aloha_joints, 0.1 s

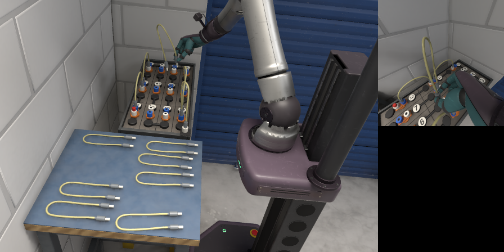R joints 55 36 -22 93 74 52 -49, 388 -452 206, 45 41 -79, 56 -82 -10, 2, tips 16 35 124, 17 59 125, 7 45 63, -10 43 56, -22 42 51. Torso joints 718. Base. Camera 331 764 792, -1 -79 -61, -99 -5 9
[0.952, 0.625, -0.382, 1.623, 1.298, 0.900, -0.862, 0.02, 0.016, 0.035, 0.124, 0.017, 0.059, 0.125, 0.007, 0.045, 0.063, -0.010, 0.043, 0.056, -0.022, 0.042, 0.051, 0.718, 0.000, 0.000, 0.000]

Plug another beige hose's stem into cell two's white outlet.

[1.147, 0.836, -0.316, 1.501, 1.473, 1.015, -1.072, 0.00, 0.018, 0.053, 0.118, 0.019, 0.041, 0.118, 0.007, 0.045, 0.063, -0.011, 0.043, 0.056, -0.022, 0.042, 0.051, 0.717, 0.000, 0.000, 0.000]
